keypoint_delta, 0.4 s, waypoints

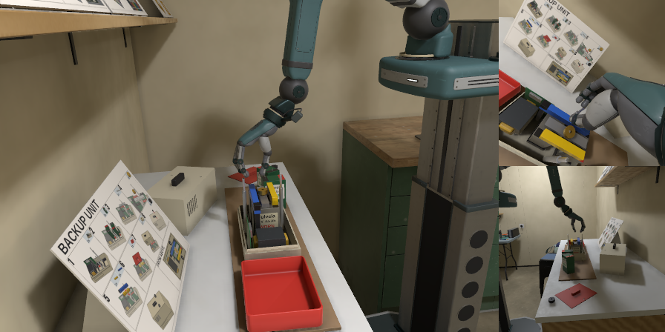R -6 381 991, 0 99 -15, -100 -1 -8, 26, tips 15 27 124, 21 68 126, 5 68 125. Camera 587, -2 35 94, 100 5 0

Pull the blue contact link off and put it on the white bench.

R501536484505499499496498496t500500500i500500500m500500500
